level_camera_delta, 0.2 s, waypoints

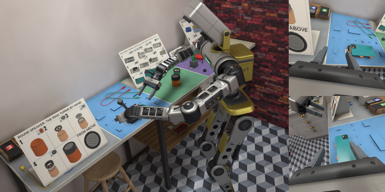R -132 992 1580, -60 54 -59, -71 -1 71, 80. L -266 982 1363, -50 57 65, 79 0 61, 60. Base. Camera 1125, -7 53 84, 99 13 0

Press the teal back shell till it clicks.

R533487510498500501500 L500500500 B500500500
